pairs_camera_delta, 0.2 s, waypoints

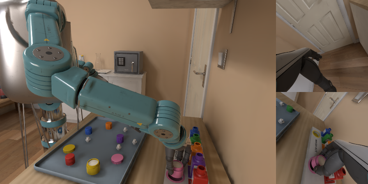R 116 227 500, -2 96 28, 69 -19 70, 36, tips 15 21 124, 21 72 125, 4 72 125. L -284 -7 1326, -2 96 28, -93 9 -37, 96, tips 15 12 123, 21 -106 124, 4 -106 125. Base. Camera 419, 2 -96 -28

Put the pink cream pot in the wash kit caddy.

R: position x=+0 y=+4 z=+0 grip=-14 thumb thumb_x=+1 thumb_y=+13 thumb_z=-2 index index_x=+0 index_y=-9 index_z=-2 middle middle_x=+0 middle_y=-4 middle_z=-1 | base forward=+0 left=+0 turn_left=+0.0
